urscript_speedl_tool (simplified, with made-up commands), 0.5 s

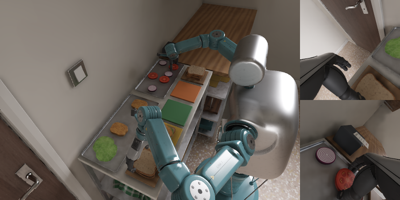R 137 845 1176, 0 100 2, 43 -2 90, 63, tips 15 8 124, 21 85 125, 4 86 125. L -73 725 388, 12 98 16, 57 -20 79, 86, tips 15 4 124, 22 -97 125, 4 -97 125. Base. Camera 864, -3 71 70, 100 4 0

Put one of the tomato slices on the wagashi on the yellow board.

right: speedl(in_tool([0.000, 0.041, -0.013, -0.22, 0.00, 0.00]), a=5)
right: rq_move(132)
right: set_thumb([0.001, 0.002, 0.000])
right: set_index([0.001, -0.002, 0.000])
right: set_middle([0.000, -0.002, 0.000])
left: speedl(in_tool([0.000, 0.000, 0.000, 0.00, 0.00, 0.00]), a=5)
left: rq_move(26)
left: set_thumb([0.000, 0.000, 0.000])
left: set_index([0.000, 0.000, 0.000])
left: set_middle([0.000, 0.000, 0.000])
set_base([0.000, 0.000, 0.000])
